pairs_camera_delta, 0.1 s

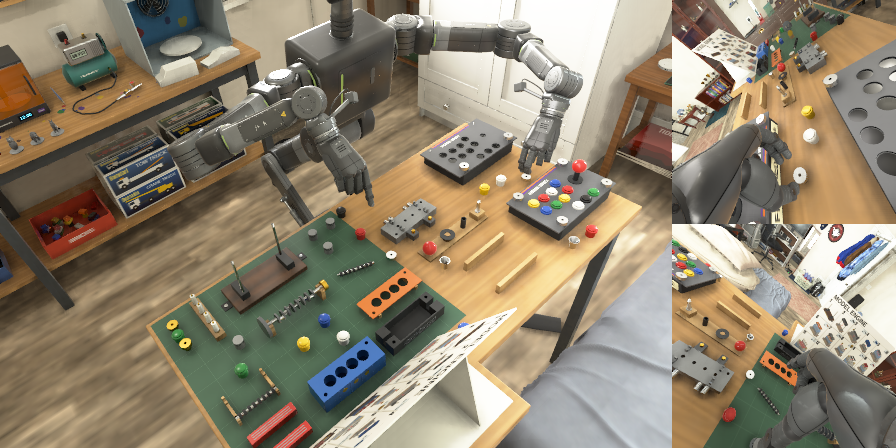R 41 -78 1128, 11 71 70, 63 50 -60, 72, tips 15 -12 123, 15 105 124, 6 44 74, -10 40 66, -21 39 59. L 528 -164 1338, 10 70 70, 57 -62 53, 32, tips 15 -23 125, 24 -70 126, 6 -71 126, -10 -40 66, -22 -40 59. Base. Camera 1735, -10 -70 -70

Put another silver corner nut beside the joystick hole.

R: position x=+0 y=+0 z=+0 grip=-1 thumb thumb_x=+0 thumb_y=+0 thumb_z=+0 index index_x=+0 index_y=+0 index_z=+0 middle middle_x=+0 middle_y=-1 middle_z=+0 ring ring_x=+0 ring_y=+0 ring_z=+0 little little_x=+0 little_y=+0 little_z=+0 | L: position x=+1 y=+6 z=+6 grip=-1 thumb thumb_x=+0 thumb_y=+0 thumb_z=+0 index index_x=+0 index_y=+1 index_z=+0 middle middle_x=+0 middle_y=+0 middle_z=+0 ring ring_x=+0 ring_y=+0 ring_z=+0 little little_x=+0 little_y=+0 little_z=-1 | base forward=+0 left=+0 turn_left=+0.0
